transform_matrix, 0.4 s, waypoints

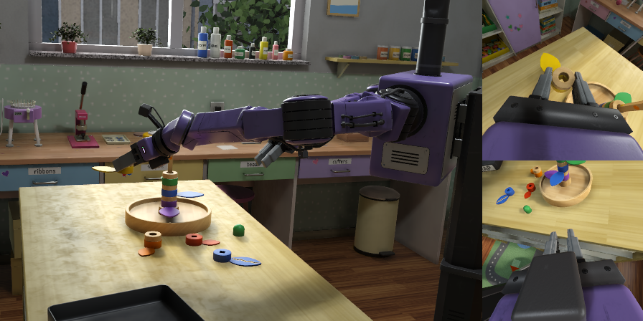R 489 11 141, 29 76 -57, 93 -36 0, 20. L 654 439 186, 86 -1 -51, -1 -100 0, 41. Camera -254 1569 543, 45 -86 -23, -88 -47 6
right matrix: 0.202 0.935 0.292 0.489 0.538 -0.355 0.764 0.011 0.818 0.003 -0.575 0.141; gripper: 0.020
left matrix: 0.513 -0.012 0.858 0.654 -0.008 -1.000 -0.009 0.439 0.858 -0.003 -0.513 0.186; gripper: 0.041

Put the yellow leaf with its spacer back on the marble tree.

right matrix: 0.202 0.935 0.293 0.489 0.538 -0.356 0.764 0.011 0.818 0.003 -0.575 0.141
left matrix: 0.520 -0.021 0.854 0.615 -0.008 -1.000 -0.019 0.379 0.854 0.003 -0.520 0.273; gripper: 0.036
